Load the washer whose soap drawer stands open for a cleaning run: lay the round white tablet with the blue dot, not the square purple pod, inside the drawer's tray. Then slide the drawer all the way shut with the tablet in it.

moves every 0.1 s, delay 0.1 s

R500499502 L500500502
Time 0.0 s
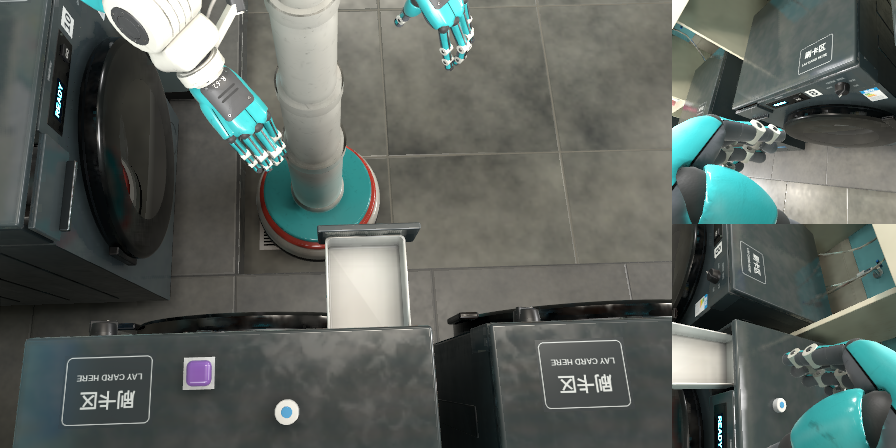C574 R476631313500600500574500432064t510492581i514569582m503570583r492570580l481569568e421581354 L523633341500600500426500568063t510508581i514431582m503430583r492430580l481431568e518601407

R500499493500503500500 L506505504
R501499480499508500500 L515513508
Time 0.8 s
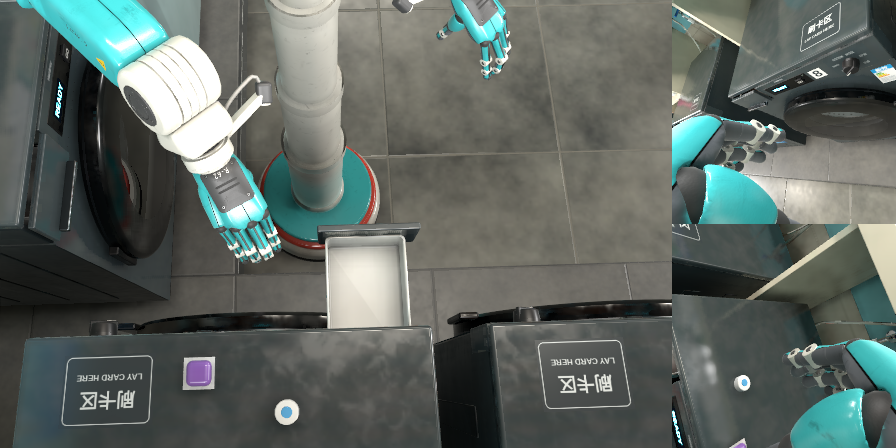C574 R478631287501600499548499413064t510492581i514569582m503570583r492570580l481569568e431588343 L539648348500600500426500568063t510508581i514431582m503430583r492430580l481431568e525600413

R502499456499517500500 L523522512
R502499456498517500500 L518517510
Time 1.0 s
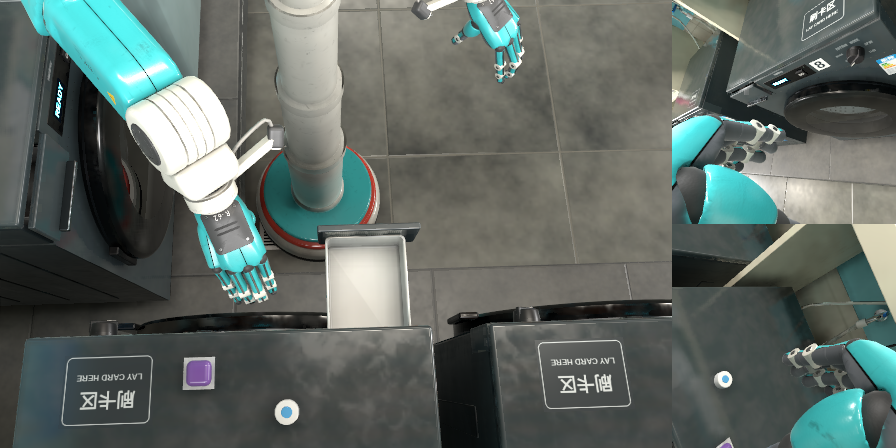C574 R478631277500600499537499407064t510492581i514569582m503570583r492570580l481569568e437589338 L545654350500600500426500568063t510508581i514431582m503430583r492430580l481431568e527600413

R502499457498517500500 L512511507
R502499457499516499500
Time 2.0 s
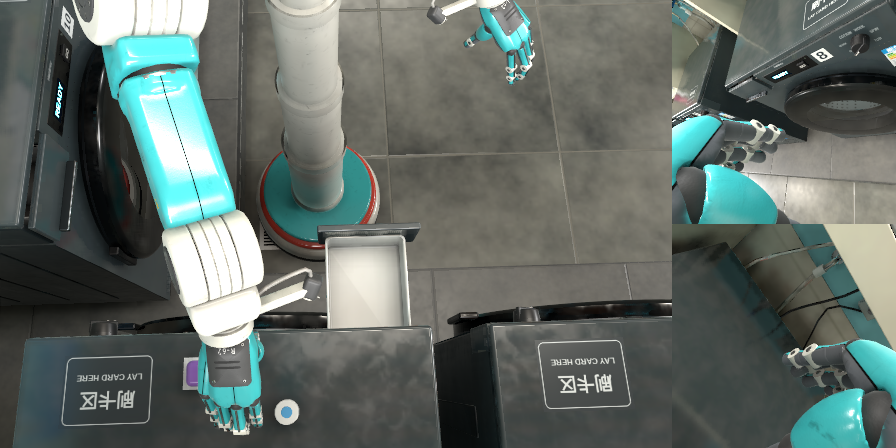C574 R479631250500600496504496400064t510492581i514569582m503570583r492570580l481569568e462582319 L549658352500600500426500568063t510508581i514431582m503430583r492430580l481431568e529599413

hold
hold
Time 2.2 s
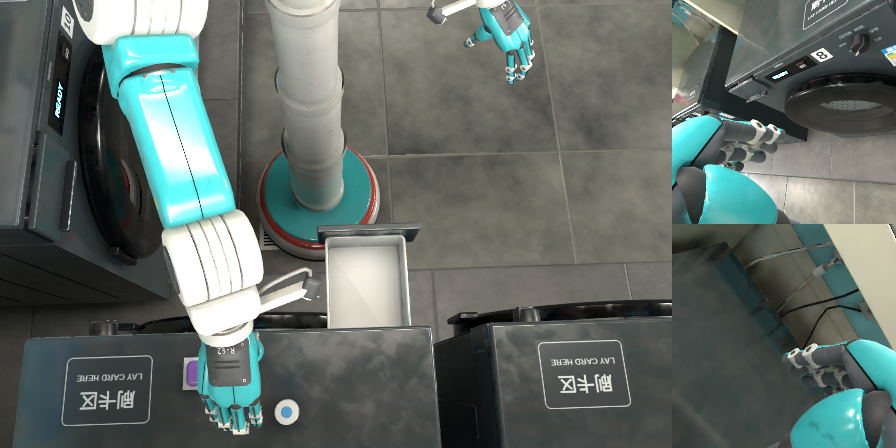C574 R479631250500600496504496400064t510492581i514569582m503570583r492570580l481569568e462582319 L549658352500600500426500568063t510508581i514431582m503430583r492430580l481431568e529599412

L500499502
L500499503
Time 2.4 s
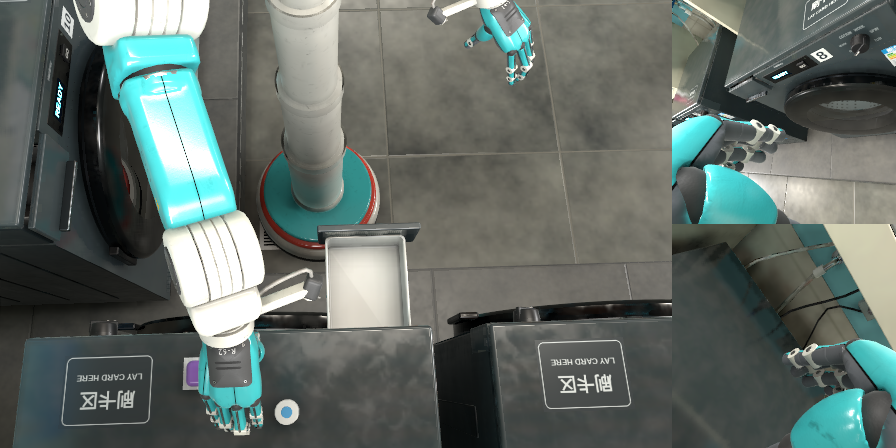C574 R480631250500600496504496400064t510492581i514569582m503570583r492570580l481569568e462582319 L549658351500600500426500568063t510508581i514431582m503430583r492430580l481431568e529599413

hold
hold
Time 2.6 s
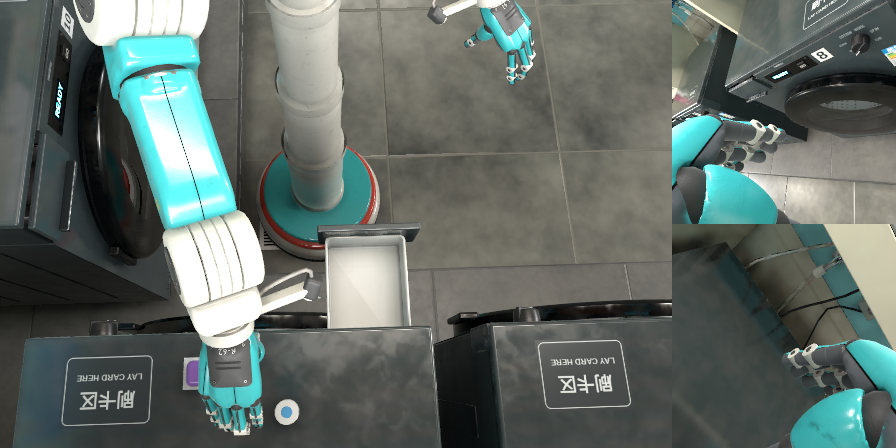C574 R480631250500600496504496400064t510492581i514569582m503570583r492570580l481569568e462582319 L549658352500600500426500568063t510508581i514431582m503430583r492430580l481431568e529599413

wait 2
L500501501
R500498503e500503499 L500504502e498505498
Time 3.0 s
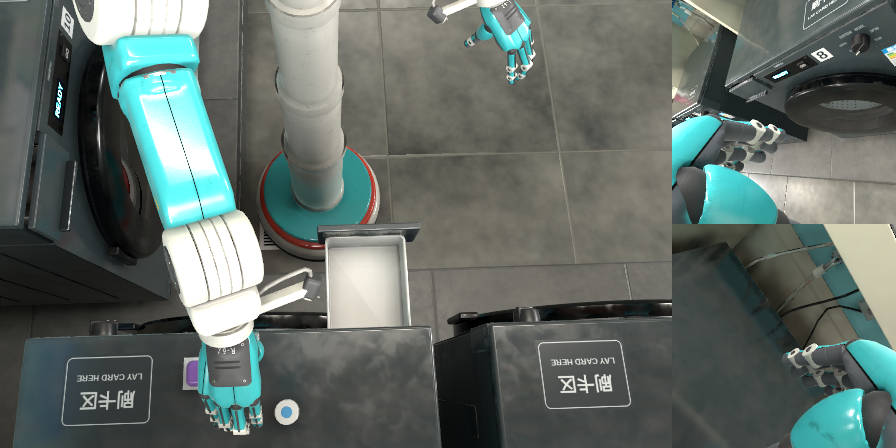C574 R479631250500600496504496400064t510492581i514569582m503570583r492570580l481569568e462582319 L549658352500600500426500568063t510508581i514431582m503430583r492430580l481431568e529599413

Re498508499 L500507502e496509499
Re497510500 L499509502e495512498
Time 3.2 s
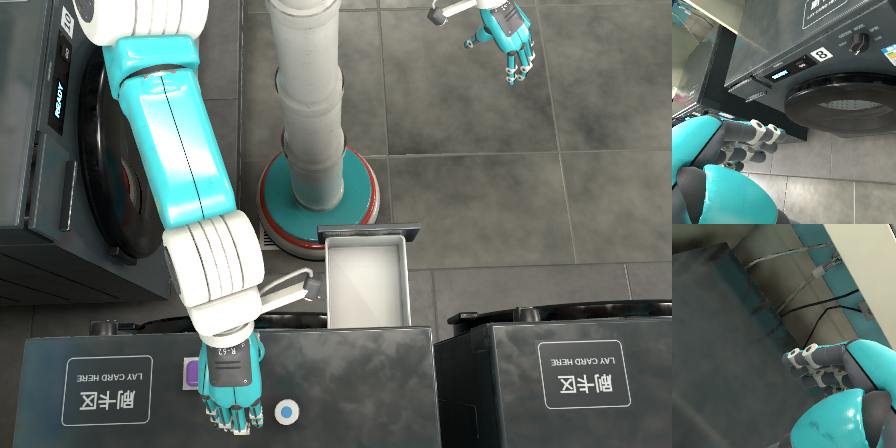C574 R480631250500600496504496400064t510492581i514569582m503570583r492570580l481569568e462582319 L549659352500600500426500568063t510508581i514431582m503430583r492430580l481431568e528600412

Re497511499 L499510502e496513498
Re496512499 L500512502e496515498
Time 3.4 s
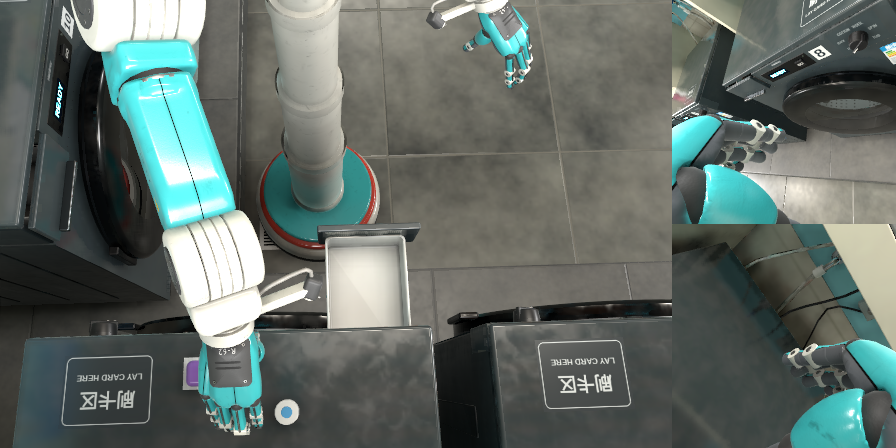C574 R479631250500600496504496400064t510492581i514569582m503570583r492570580l481569568e460585319 L549661352500600500426500568063t510508581i514431582m503430583r492430580l481431568e527602413

Re496514499 L500514502e496517497
Re497515498 L500516502e496518497
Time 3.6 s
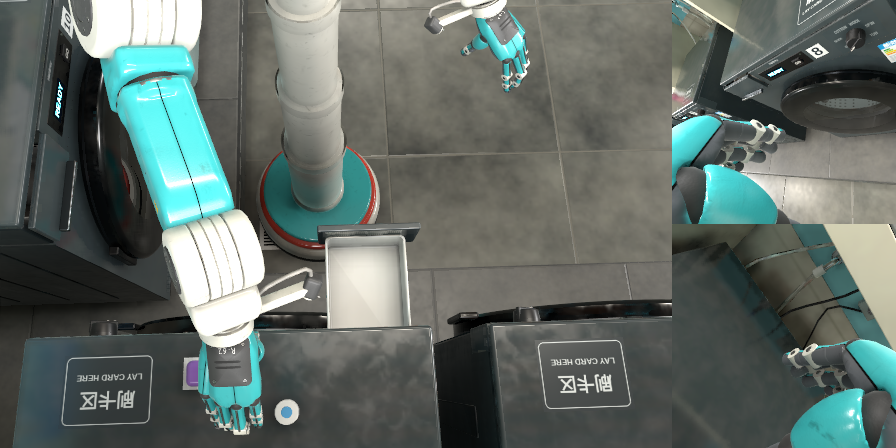C574 R479631250500600496504496400064t510492581i514569582m503570583r492570580l481569568e459588319 L549663352500600500426500568063t510508581i514431582m503430583r492430580l481431568e526606413

R500497502e497516498 L500518501e497519497
Re497516497 L500519501e497521497
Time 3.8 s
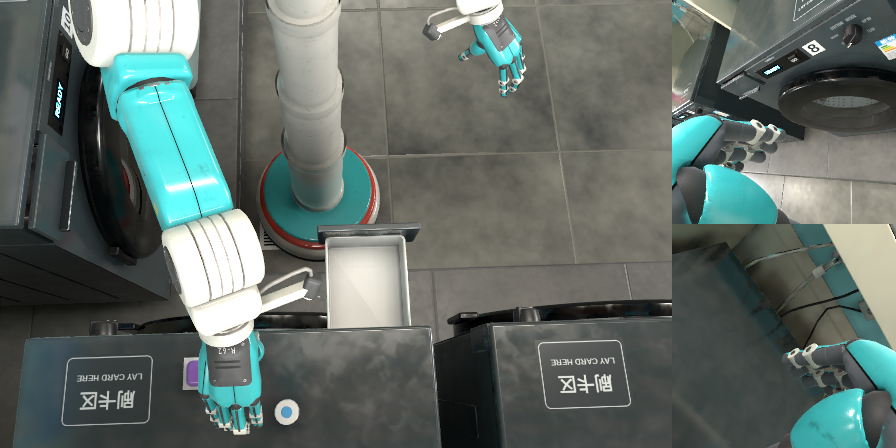C574 R479631250500600496504496400064t510492581i514569582m503570583r492570580l481569568e458591320 L549667352500600500426500568063t510508581i514431582m503430583r492430580l481431568e525609412

Re497516496 L500520502e496522498
R500499503e498516496 L499521502e496522497
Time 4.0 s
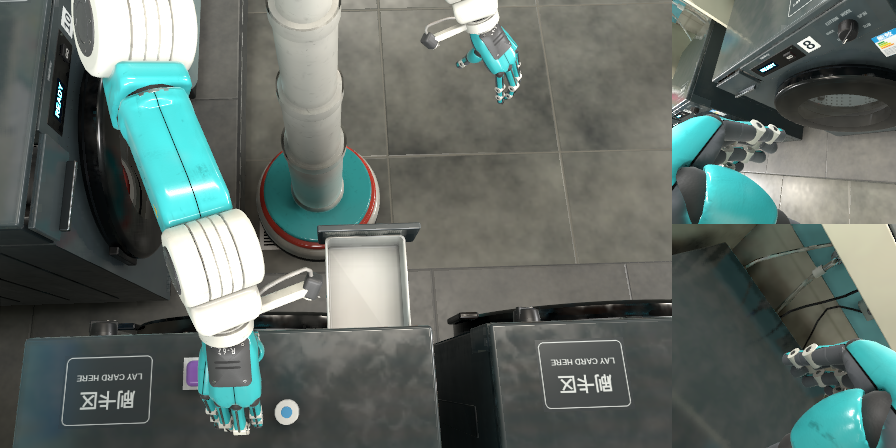C574 R480631250500600496504496400064t510492581i514569582m503570583r492570580l481569568e456597319 L549673352500600500426500568063t510508581i514431582m503430583r492430580l481431568e524616412

Re498516496 L499522502e497521497
Re499515495 L500522502e497521496
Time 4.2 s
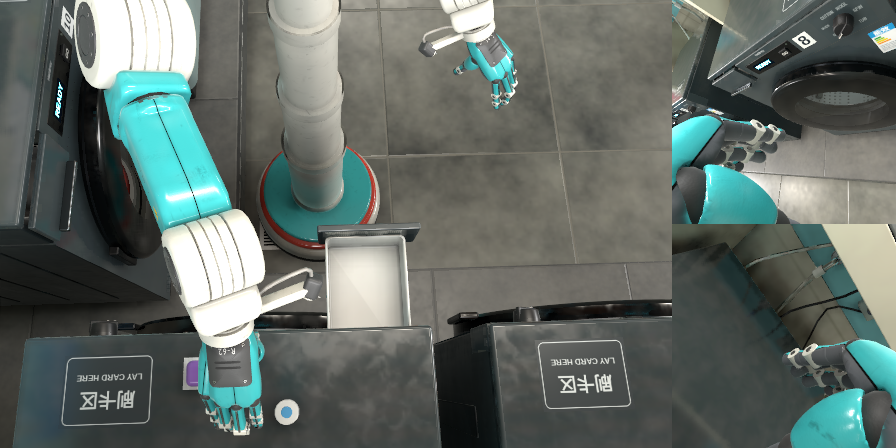C574 R480631250500600496504496400064t510492581i514569582m503570583r492570580l481569568e456599319 L549676352500600500426500568063t510508581i514431582m503430583r492430580l481431568e523619412

Re500515495 L500522502e497521496
Re501514495 L500521501e497521496
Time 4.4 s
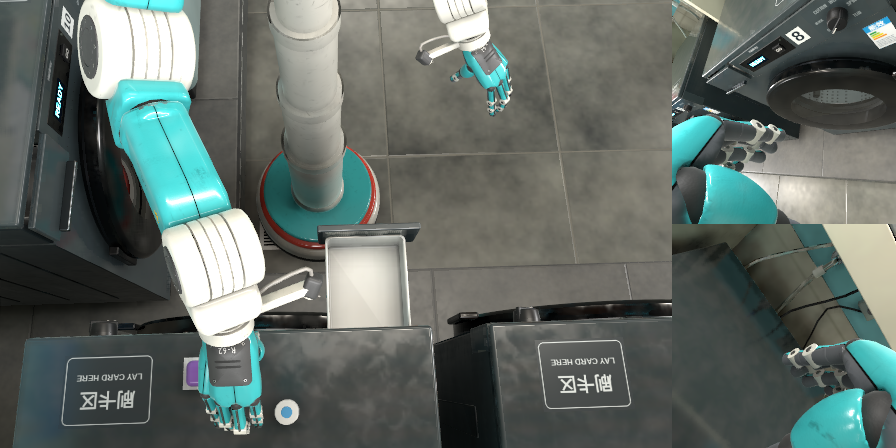C574 R480631250500600496504496400064t510492581i514569582m503570583r492570580l481569568e455602318 L549681352500600500426500568063t510508581i514431582m503430583r492430580l481431568e523623412

Re501514495 L500521501e497521496
Re501513494 L500520502e497521497
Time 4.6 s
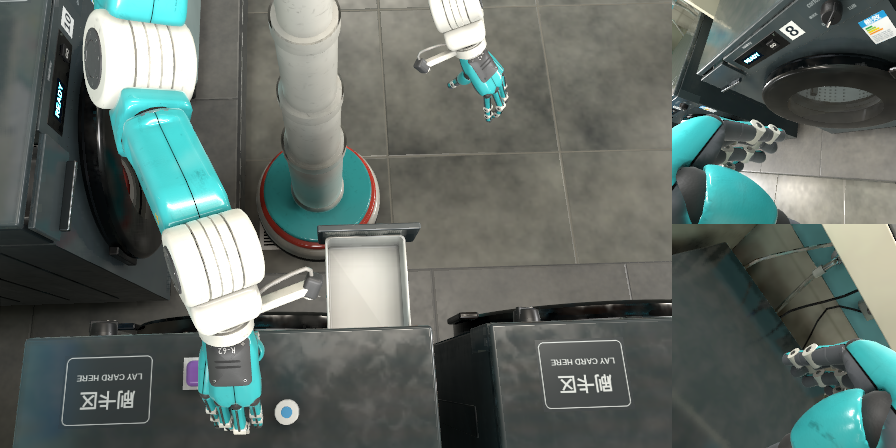C574 R480631250500600496504496400064t510492581i514569582m503570583r492570580l481569568e454606317 L549686352500600500426500568063t510508581i514431582m503430583r492430580l481431568e522628411

Re501513494 L500519502e497521498
Re502513494 L500518502e498521498
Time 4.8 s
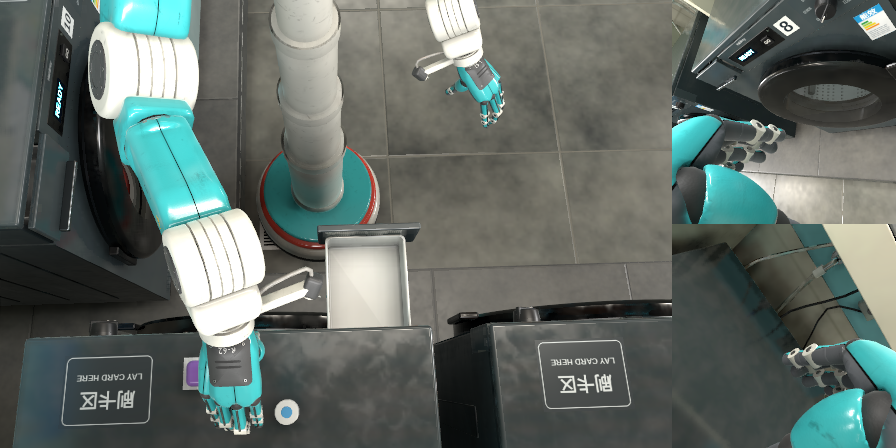C574 R480631250500600496504496400064t510492581i514569582m503570583r492570580l481569568e454609316 L549691352500600500426500568063t510508581i514431582m503430583r492430580l481431568e521632411

Re503513494 L500517502e498521499
Re503511494 L500515501e497519498
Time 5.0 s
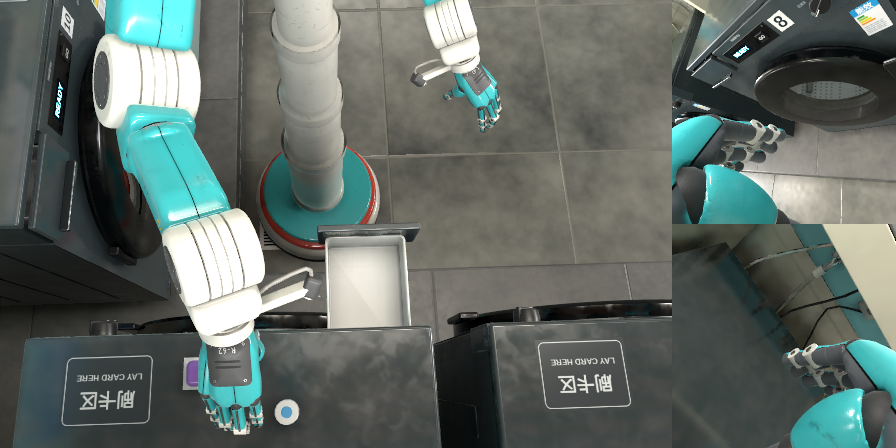C574 R480631250500600496504496400064t510492581i514569582m503570583r492570580l481569568e454613315 L549696352500600500426500568063t510508581i514431582m503430583r492430580l481431568e520639411

Re502508495 L500513501e497515497
R499500503e502506496 L500511502e498512497
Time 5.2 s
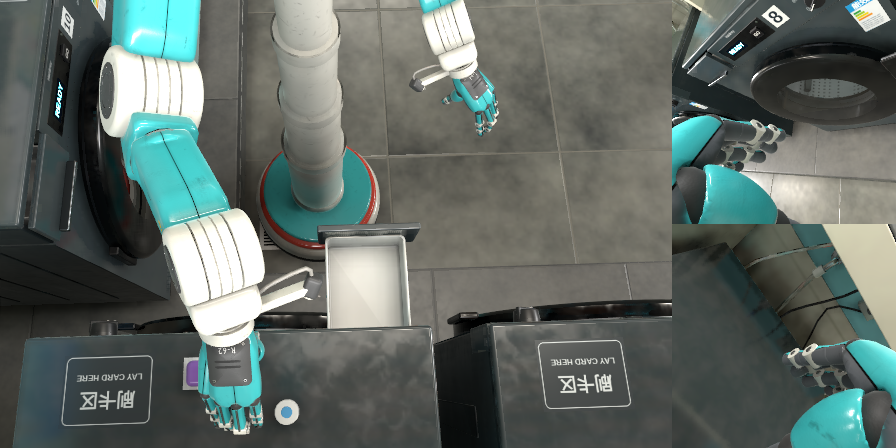C574 R480631250500600496504496400064t510492581i514569582m503570583r492570580l481569568e454615314 L549698352500600500426500568063t510508581i514431582m503430583r492430580l481431568e520641411

Re503505497 L499509502e498509497
R500500502e503504497 L499507502e498507497
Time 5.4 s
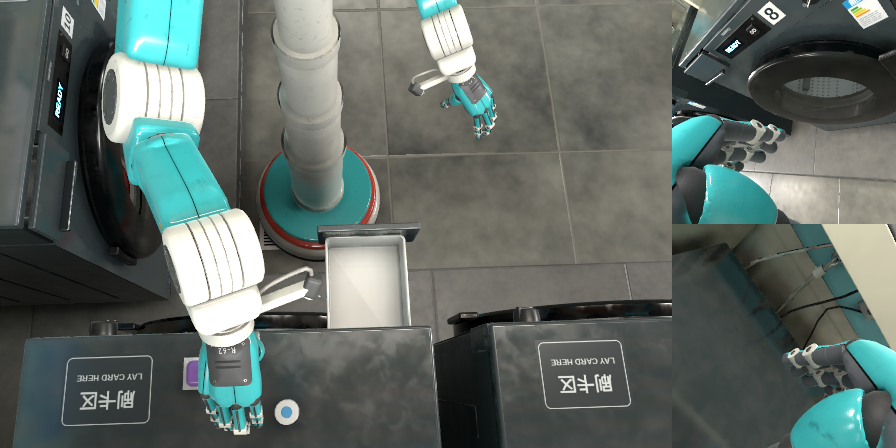C574 R479631250500600496504496400064t510492581i514569582m503570583r492570580l481569568e454617313 L549701352500600500426500568063t510508581i514431582m503430583r492430580l481431568e519645411

R500500502e503502498 L500505501e498505496
Le498503496
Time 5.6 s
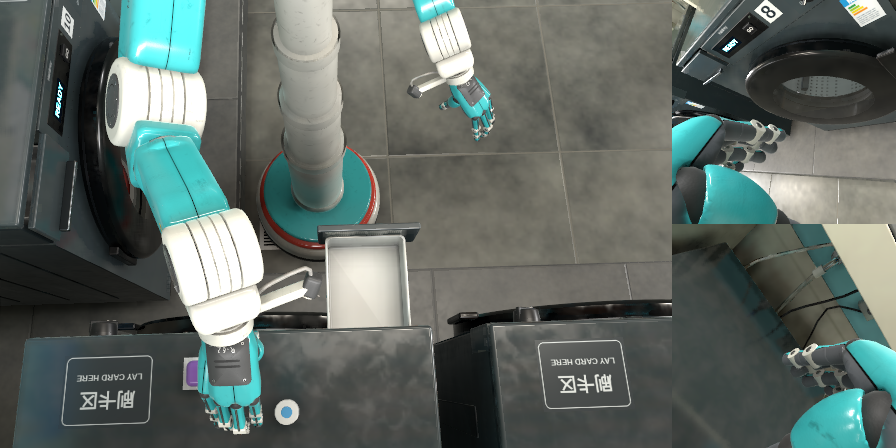C574 R480631250500600496504496400064t510492581i514569582m503570583r492570580l481569568e455617313 L549702352500600500426500568063t510508581i514431582m503430583r492430580l481431568e518646411

hold
hold
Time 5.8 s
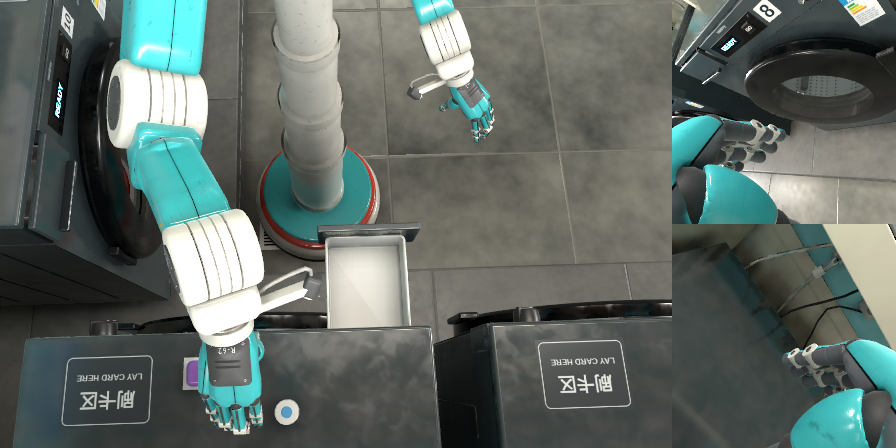C574 R480631250500600496504496400064t510492581i514569582m503570583r492570580l481569568e455618313 L549703352500600500426500568063t510508581i514431582m503430583r492430580l481431568e518646410

hold
R500501502 L500501502
R500505502e502505499 L500505502e506505500
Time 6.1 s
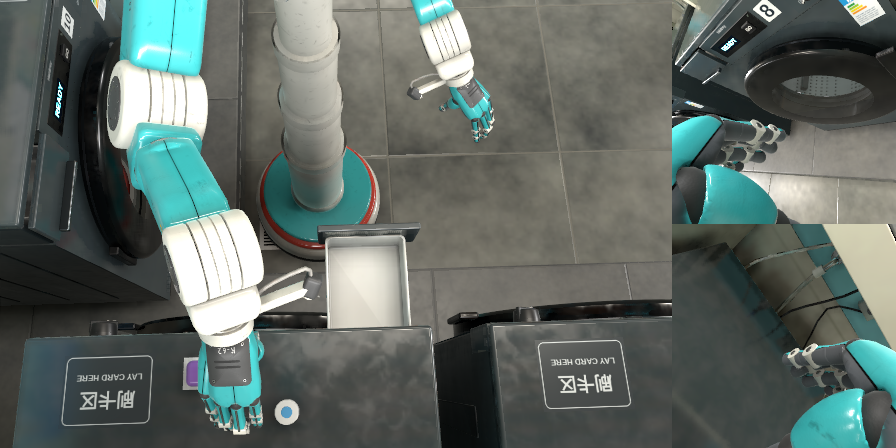C574 R479631250500600496504496400064t510492581i514569582m503570583r492570580l481569568e455618313 L549703352500600500426500568063t510508581i514431582m503430583r492430580l481431568e518647410

R500511503e503511499 L500511502e509511502
R500516503e503517499 L500517502e510517502
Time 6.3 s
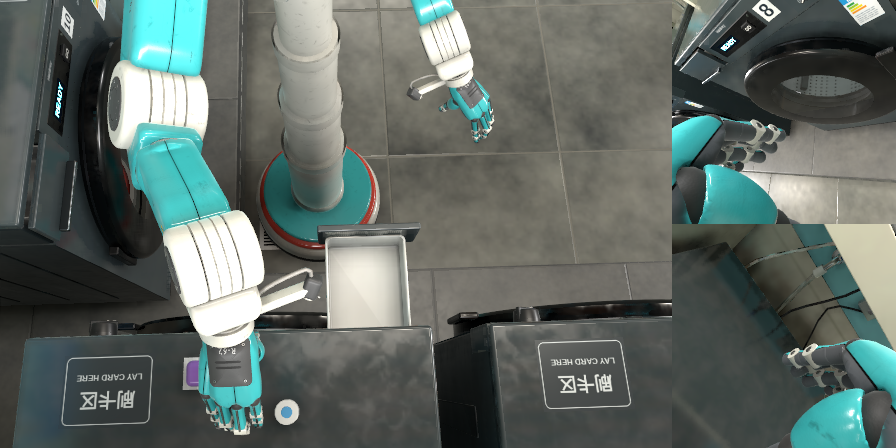C574 R479632250500600496504496400064t510492581i514569582m503570583r492570580l481569568e455619313 L549704352500600500426500568063t510508581i514431582m503430583r492430580l481431568e519647410

R500520502e503520499 L500521501e507520500
R500525502e503523500 L500525501e503521497
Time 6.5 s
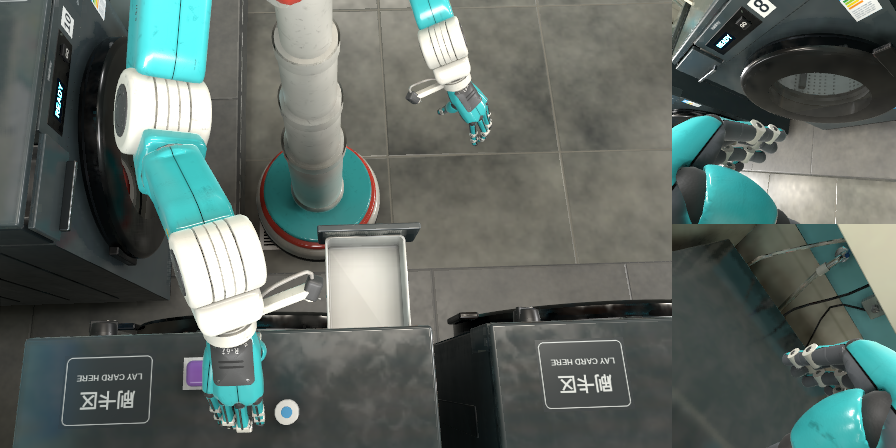C574 R480636250500600496504496400064t510492581i514569582m503570583r492570580l481569568e455623313 L549708352500600500426500568063t510508581i514431582m503430583r492430580l481431568e521651411

R499526502e502524501 L499526502e501521496
R499523503500500500500e502522500 L499523502e501521497
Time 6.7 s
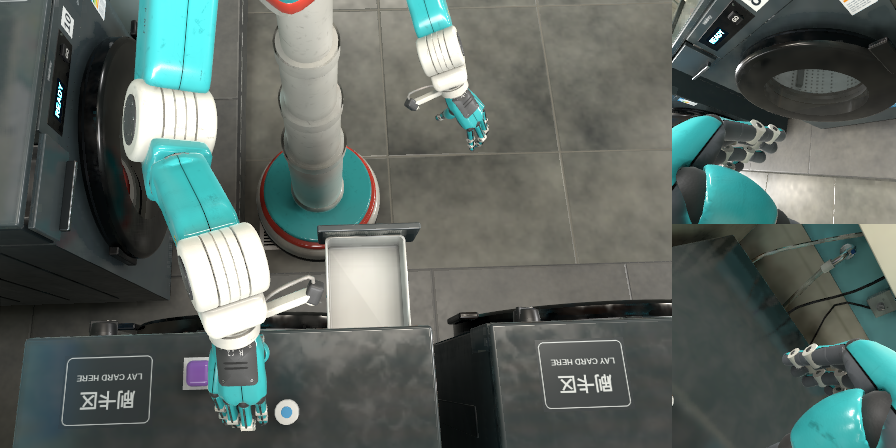C574 R480643250500600496504496400064t510492581i514569582m503570583r492570580l481569568e455630313 L549715352500600500426500568063t510508581i514431582m503430583r492430580l481431568e521658411

R500520503e503521499 L499521502e501521498
R500520502e503520499 L500520501e501521498
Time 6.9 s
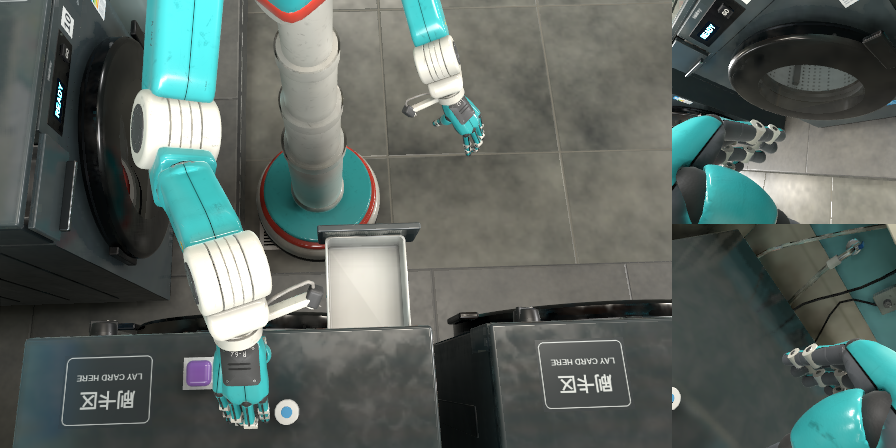C574 R479647250500600496504496400064t510492581i514569582m503570583r492570580l481569568e455633314 L549719352500600500426500568063t510508581i514431582m503430583r492430580l481431568e521660411

R500520502e502521499 L500521501e501521498
R500521502e502521499 L500521501e501521498
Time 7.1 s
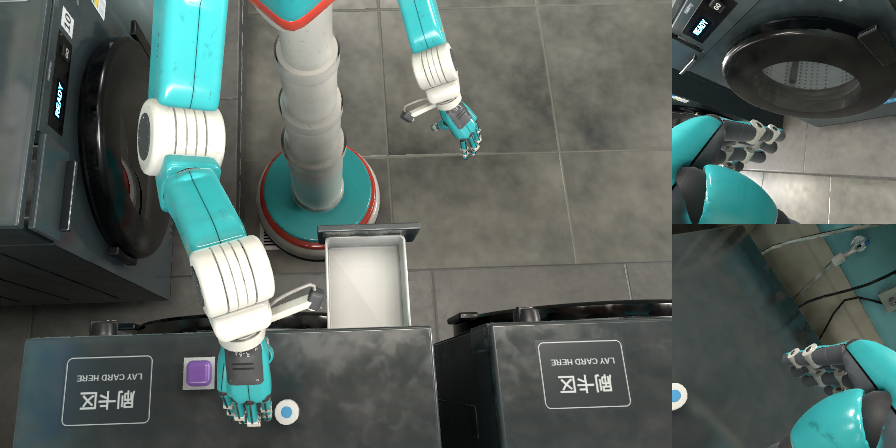C574 R480651250500600496504496400064t510492581i514569582m503570583r492570580l481569568e456638313 L549723352500600500426500568063t510508581i514431582m503430583r492430580l481431568e521664411

R499520502e502521499 L500520502e500521499
R499519502e502521499 L500519502e500521499
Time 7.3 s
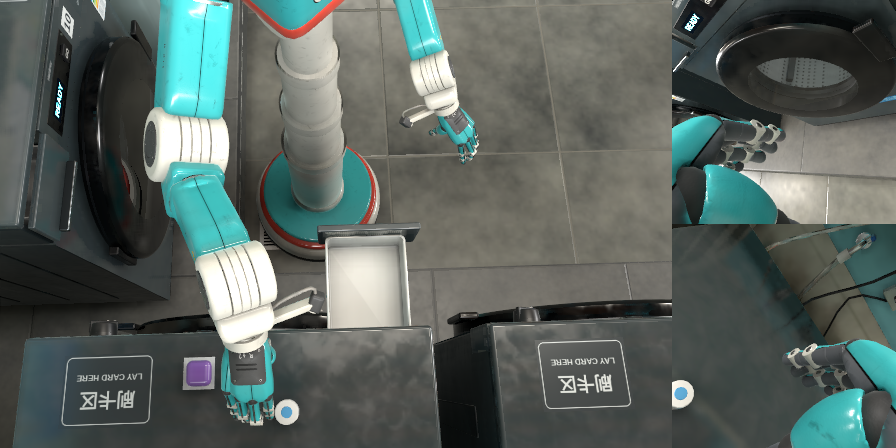C574 R480656250500600496504496400064t510492581i514569582m503570583r492570580l481569568e456642313 L549728352500600500426500568063t510508581i514431582m503430583r492430580l481431568e521669411

R500520503e502521499 L499520501e501521498
R500520503e502521499 L500521501e501521498
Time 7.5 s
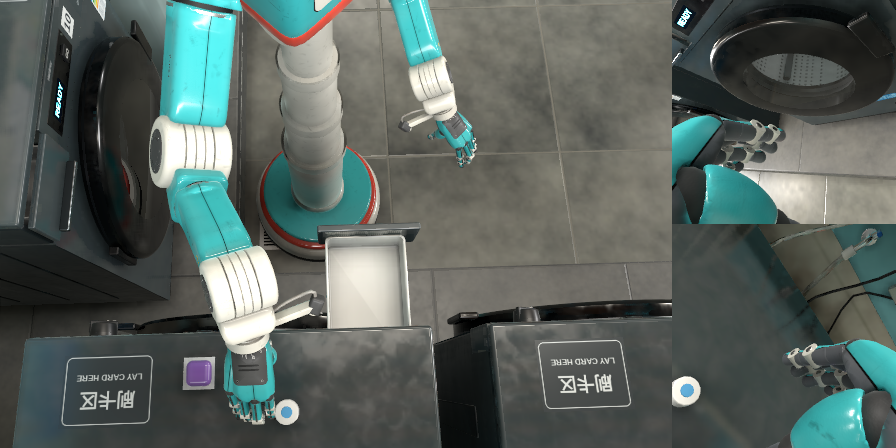C574 R479660250500600496504496400064t510492581i514569582m503570583r492570580l481569568e456647313 L549732352500600500426500568063t510508581i514431582m503430583r492430580l481431568e521674411

R500520502e502521499 L500520502e501521499
R500520502e503521499 L500520502e501521498
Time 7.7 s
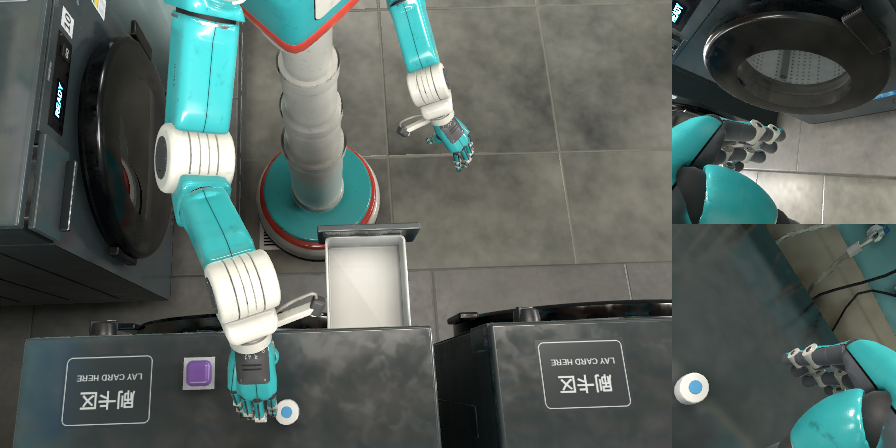C574 R480665250500600496504496400064t510492581i514569582m503570583r492570580l481569568e456652313 L549737352500600500426500568063t510508581i514431582m503430583r492430580l481431568e521678411

R500519502e503520499 L500519501e501521498
R499519502e502520499 L500520501e501521498
